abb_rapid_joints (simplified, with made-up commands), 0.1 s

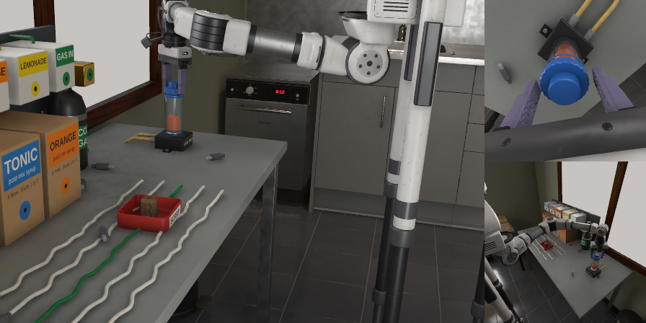R joints -16 98 89 83 82 93 66, 765 -249 179, 0 0 -100, 73 -68 0, 67. Torso joints 629. Base. Camera 270 1542 547, 15 -94 -30, -98 -17 4
MoveAbsJ [-16.3,98.2,88.6,82.7,81.9,92.7,66.2], v10, fine, tool0;
g_MoveTo 67.1;
Set_torso [629.2];
Set_base [0.0,0.0,0.0];

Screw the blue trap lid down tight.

MoveAbsJ [-16.4,99.2,89.7,82.7,80.6,91.5,37.9], v50, fine, tool0;
Set_base [0.0,-0.1,0.0];
